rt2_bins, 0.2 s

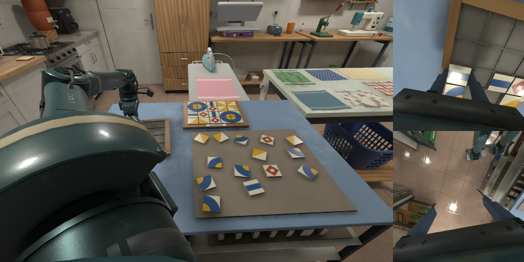R 300 -376 1241, 0 0 -100, 0 100 0, 110. L 233 765 940, -1 0 -100, -46 -89 1, 48. Base. Head 55 38. Camera 79 71 1407, 45 65 -61, 82 -57 0

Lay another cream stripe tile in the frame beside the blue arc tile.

0 128 128 128 128 128 128 0 128 128 128 128 128 128 110 128 128 128 128 128
